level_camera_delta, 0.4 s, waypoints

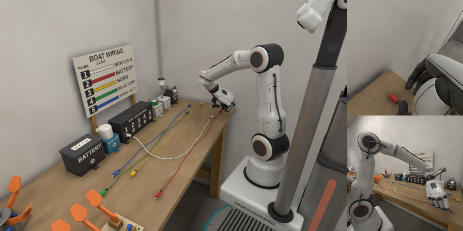R 299 601 1244, -3 92 39, 99 9 -14, 15, tips 24 41 155, 24 93 157, 9 61 106, -14 57 94, -31 56 85. Base. Camera 1459, -1 46 89, 100 3 0

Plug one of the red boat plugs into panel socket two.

R502529523502500500495t501504500i501495500m500500500r500500499l500499500 B500500500
